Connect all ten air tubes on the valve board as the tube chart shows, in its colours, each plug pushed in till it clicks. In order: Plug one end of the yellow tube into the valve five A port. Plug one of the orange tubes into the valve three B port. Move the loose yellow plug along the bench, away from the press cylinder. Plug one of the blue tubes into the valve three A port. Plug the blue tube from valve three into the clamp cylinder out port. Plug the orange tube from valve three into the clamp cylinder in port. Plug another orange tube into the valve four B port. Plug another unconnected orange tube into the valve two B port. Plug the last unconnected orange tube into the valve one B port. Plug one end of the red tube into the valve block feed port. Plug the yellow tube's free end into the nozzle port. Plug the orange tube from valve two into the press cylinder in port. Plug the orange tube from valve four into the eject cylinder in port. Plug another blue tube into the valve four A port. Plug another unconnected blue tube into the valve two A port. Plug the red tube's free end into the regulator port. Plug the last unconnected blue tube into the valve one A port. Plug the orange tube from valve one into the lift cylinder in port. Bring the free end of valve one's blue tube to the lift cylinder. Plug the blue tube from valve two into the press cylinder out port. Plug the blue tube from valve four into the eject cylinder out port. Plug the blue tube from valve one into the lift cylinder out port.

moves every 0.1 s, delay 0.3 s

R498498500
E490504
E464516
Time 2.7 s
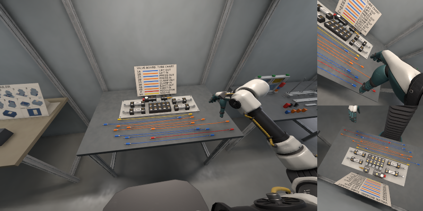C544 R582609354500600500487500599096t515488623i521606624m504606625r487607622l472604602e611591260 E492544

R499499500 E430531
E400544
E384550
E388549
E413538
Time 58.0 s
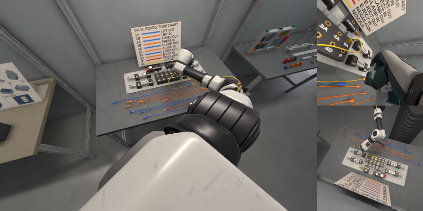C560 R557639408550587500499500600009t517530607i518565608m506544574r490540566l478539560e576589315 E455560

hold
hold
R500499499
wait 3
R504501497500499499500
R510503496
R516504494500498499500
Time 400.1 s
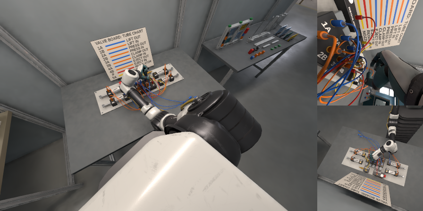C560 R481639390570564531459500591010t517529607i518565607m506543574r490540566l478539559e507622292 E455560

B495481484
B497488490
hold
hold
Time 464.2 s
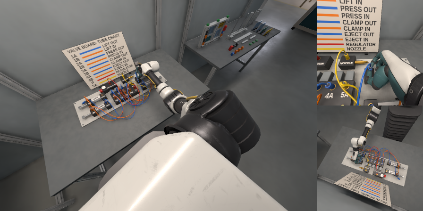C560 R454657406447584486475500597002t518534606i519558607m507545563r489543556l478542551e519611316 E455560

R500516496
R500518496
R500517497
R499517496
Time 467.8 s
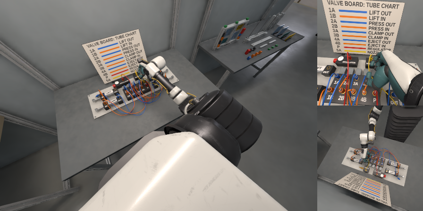C560 R463641392447584486474500597010t518529606i518565608m507544574r490540566l478539559e534615309 E455560

B513533555
B510524541
B506514524
hold
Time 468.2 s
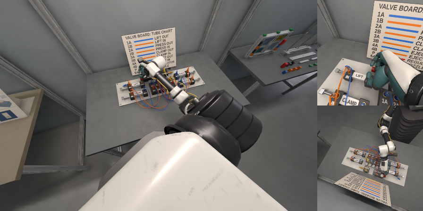C560 R464641393448584486474500597010t518529606i518565608m507544574r490540566l478539559e538615309 E455560

hold
hold
hold
hold
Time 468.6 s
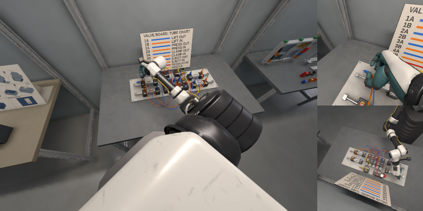C560 R465641393448584486475500597010t518529606i518565608m507544574r490540566l478539559e542615310 E455560

hold
hold
hold
hold
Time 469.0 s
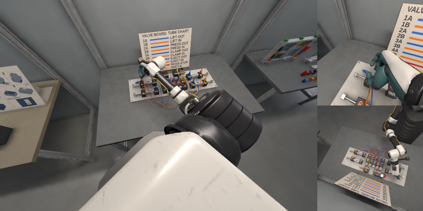C560 R463641393447584486474500597010t518529606i518565608m507544574r490540566l478539559e539615309 E455560

R493498504500501499500
R485498508499502497500
R481499511497504493500
R484503511494506489500
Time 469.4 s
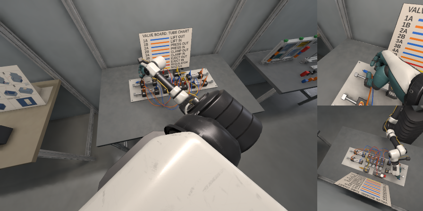C560 R464641393448584486475500597010t518529606i518565608m507544574r490540566l478539559e538615309 E455560

R489507510493508486500
R494511508493509485500
R498512506493509485500
R500512505493509485500
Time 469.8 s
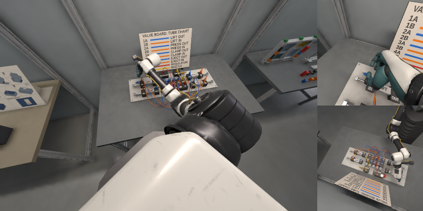C560 R458642398455588484481508598010t518529606i518565608m507544574r490540566l478539559e523614313 E455560

R501512504493509484500
R500513502493509484500
R500514501493509484500
R500515499493509485500
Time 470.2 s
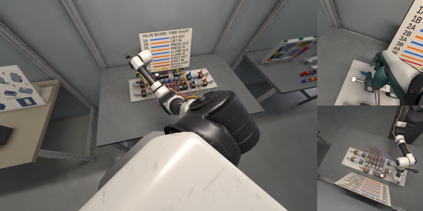C560 R458648400471593479495520598010t518529606i518565608m507544574r490540566l478539559e509609316 E455560

R499515498493508486500
R500515496494507488500
R499515495496505491500
R500514495
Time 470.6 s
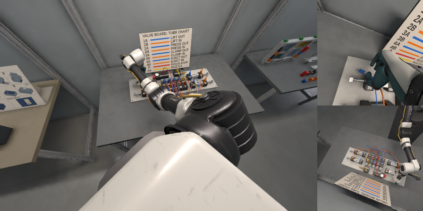C560 R459654401487595472512530595010t518529606i518565608m507544574r490540566l478539559e497601319 E455560

R500508496500501498500
hold
hold
hold
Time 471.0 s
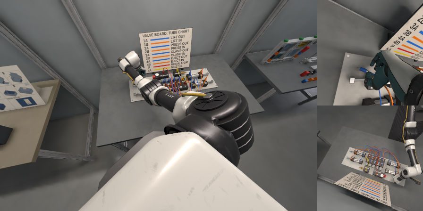C560 R459660399495594467521533592010t518529606i518565608m507544574r490540566l478539559e492597320 E455560

R499505497
R499511495499500501500
R498514494
R499511495
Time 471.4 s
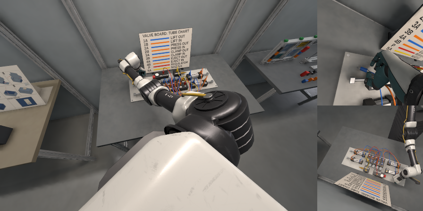C560 R459662399496594468521533592010t518529606i518565608m507544574r490540566l478539559e491597320 E455560

R499508495
R500504496
R500501497
hold
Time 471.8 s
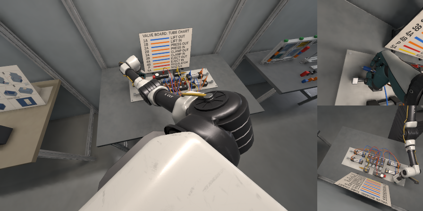C560 R458667398495594466521534592010t518529606i518565608m507544574r490540566l478539559e491597320 E455560

hold
hold
R499499498t500505500i501495500
R498499498
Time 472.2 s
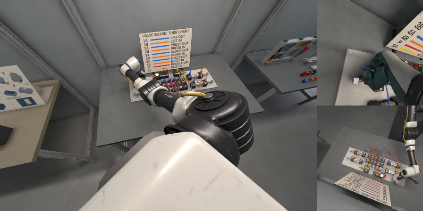C560 R458668398495594466521534592010t518529606i518565608m507544574r490540566l478539559e491597320 E455560

Ri501495500
Ri500495500
Rt500497500i500499500
Rt500501499i500497498m500500499r500500499l501500499
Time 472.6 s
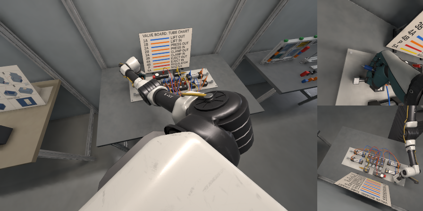C560 R458668398495594466521534592004t518533606i519560608m507544574r490540565l478539559e490596320 E455560

Rt500504498i501495497m500500497r500500497l501500497
hold
Rm500500497r500500497l501500497
Rm500500497r500500497l501501498
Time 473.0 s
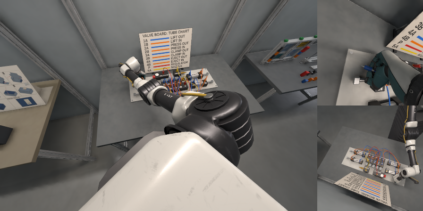C560 R458668397495594466521534592003t518533606i518558607m507544573r490540564l479539558e490596320 E455560

R501496499t501507497i501493497m500500497l500501498
R501492500t501512494i502488494m500500497r500501498l500501498
R501485502501499499500t502515492i503486492m500500497r500501497l500501498
R502477505502498496500i503486492m500500497l500501498
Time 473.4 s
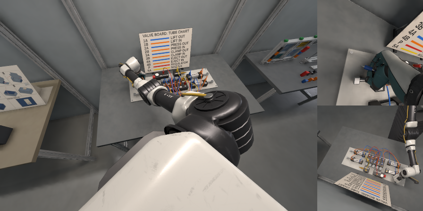C560 R458668397495594466521534592002t518534606i519558607m507544569r490540561l479540555e490596320 E455560

R503470506503495492500i503486492m500500497r500501498l500501498
R504464507505492488500r500501498
R506464506506490486500m500501498l500501499
R508466505506490485500
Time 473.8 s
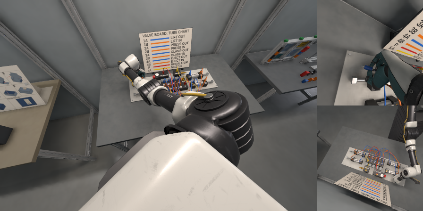C560 R459661400500595468520531593001t518535605i519557607m507544565r490541558l478541552e490596320 E455560

R512470504506490484500r500501499
R517475502506490484500
R522482500506489484500
R525487498506489485500
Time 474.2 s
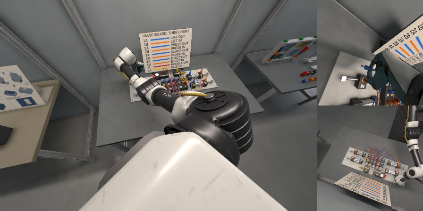C560 R462648403522595477512520597001t518535605i519557607m507545563r490542557l478542551e488595319 E455560

R526491497506490485500
R528494495506490484500
R528497494506490484500
R529499493506489484500
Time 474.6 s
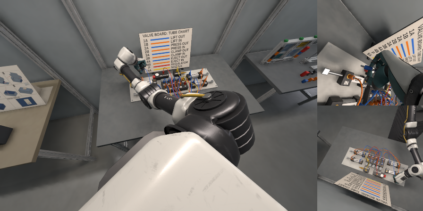C560 R472643403544589490501511599001t518535605i519557607m507545563r490543556l478542551e492602315 E455560

R529501493506489485500
R531503491506490484500
R529508491506490485500
R524515492505491487500
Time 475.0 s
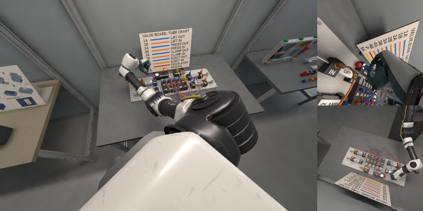C560 R484642402562578504489504599001t518535605i519557607m507545563r490543556l478542551e500611309 E455560

R516519494504493490500
R509518496
R504512497501499498500
R501505498
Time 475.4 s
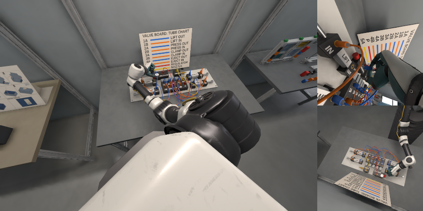C560 R494647400573566517477501597001t518535605i519557607m507545563r490543556l478542551e508618303 E455560

hold
hold
hold
R502502500
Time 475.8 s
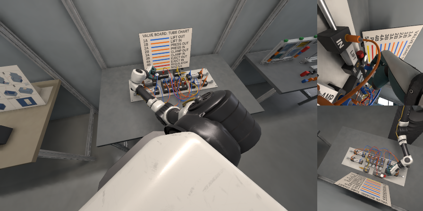C560 R495651400575564518476500597001t518535605i519557607m507545563r490543556l478542551e509619302 E455560

R503505501
R503507501
R501505500
R498503498
R497502496
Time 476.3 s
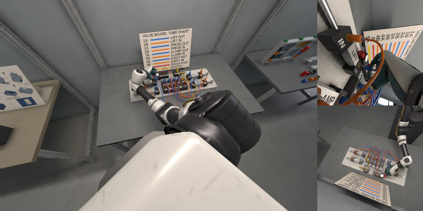C560 R496653400575564518476500597001t518535605i519557607m507545563r490543556l478542551e509619302 E455560

hold
hold
hold
hold
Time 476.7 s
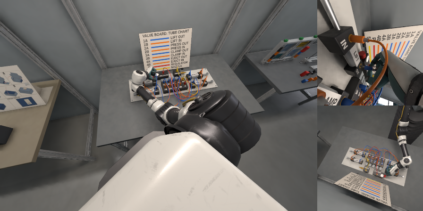C560 R495654400574564518476500597001t517535605i518557607m507545563r490543556l478542551e509618302 E455560

R498502497t502512494i503486492
R496502497t502511495i503487493
R494503496t502510496i503488494
R494501497
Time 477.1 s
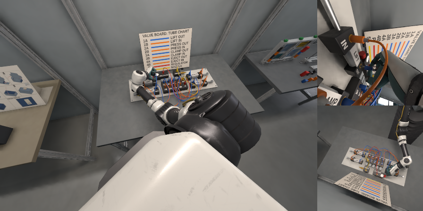C560 R495654400574564518476500597001t517535605i518557607m507545563r490543556l478542551e509618302 E455560

R496503497
R499506496t501511495
Ri494489493
hold
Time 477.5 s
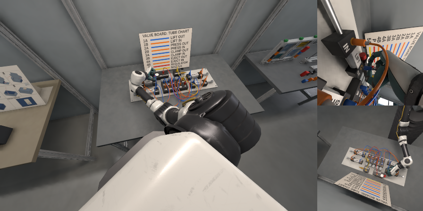C560 R493654400574564518476499597001t517535606i527558609m507545563r490543556l478542551e507618302 E455560

hold
Ri499488493
hold
hold
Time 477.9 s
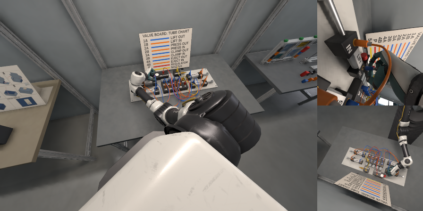C560 R493655400574564518476500597001t515536605i520558609m507545563r490543556l478542551e507618302 E455560

R501502498t505514493i503483489
R501502497t505519490i504479485
R501505497t505519489
R500507497i505479485
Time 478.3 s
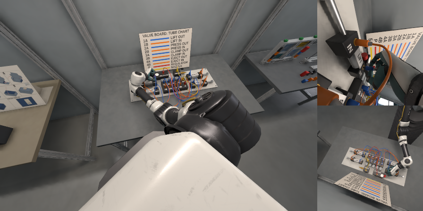C560 R493655400574564518476500597001t515536604i519558609m507545563r490543556l478542551e508618302 E455560

R500509497
R500511497
R500513497
R500515496
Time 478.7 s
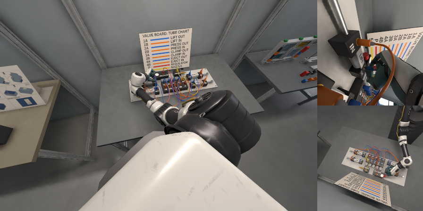C560 R493657399574564518476499597000t514536604i518558609m507545563r490543556l478542551e507618302 E455560

R500515496
R499517496
R499518496
R499519495
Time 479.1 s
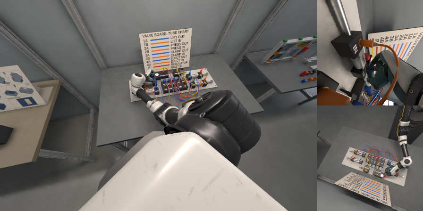C560 R493658400574564519476498597000t513536604i518558608m507545563r490543556l478542551e507618303 E455560

hold
hold
hold
R500507497t508519490
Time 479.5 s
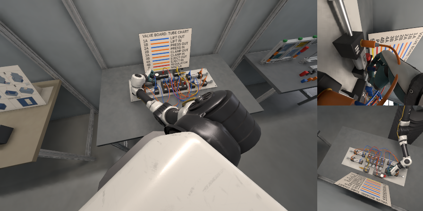C560 R492659400574564520476498597000t512536604i518558608m507545563r490543556l478542551e506618303 E455560

R500499499t507513494i503485490m500500502r500499502l501499501
R500497499t506502499i501496496m500499503r500499504l500499503
R500497499t505494503i499505499m499499509r500498508l501497506
R500497498t504493503i498507499m499499506r500499508l501498506
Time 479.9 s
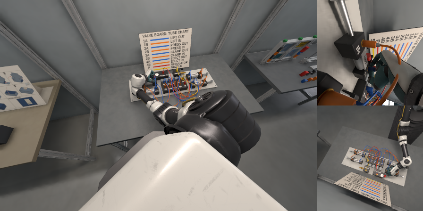C560 R493659400574565519476499597000t512536604i518558608m507545563r490542556l478542551e507618302 E455560

R500494499500500500500t504493503i499507500m499500506r500499506
R501493499499500505500t501497500i499503501m500500505r500500504l500500502
R502492500498500511500t500500499m500500506r499500504l500500502
R503494500496500516500i500499500m500501506l500500501
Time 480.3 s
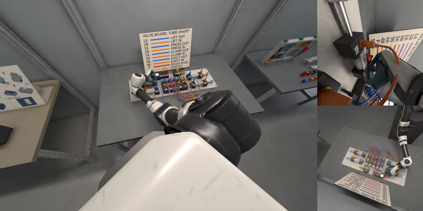C560 R493658399574564518476500597010t518529608i518564607m506544570r490540564l479539558e507618301 E455560

R503495499495500518500m500501506
R503496499495500520500
R502496499495500520500
R503496500494500520500m500500502
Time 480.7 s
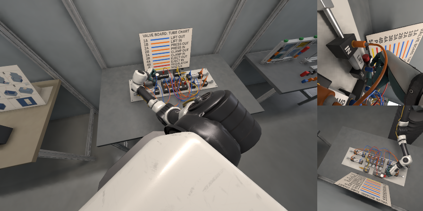C560 R493657399562577515476500597010t518529607i517565608m506544575r490540568l479539560e512619302 E455560

R503495499494500520500r501500500
R503494499495500519500m500500501r501500499
R502494499496500516500
R501494499498500510500r500500498
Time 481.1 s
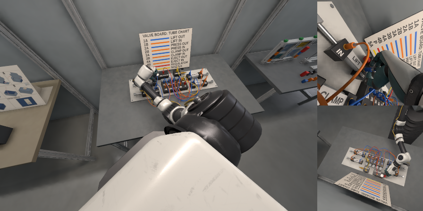C560 R492656399539591510476500597010t518529607i517565608m506543577r490540568l479539560e521620303 E455560

R500493499m500500499
R499495498m500499499
Rm500500498
Rm500500498
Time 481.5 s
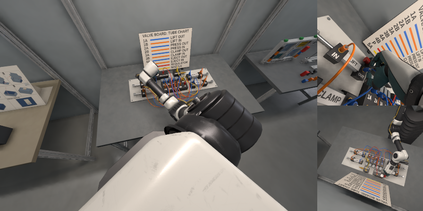C560 R492655399525596506476500597010t518529607i517565608m506543577r490540566l479539559e527619304 E455560

hold
Rm500500499
Rt500505500i501495500
hold
Ri501495500
Ri500495500
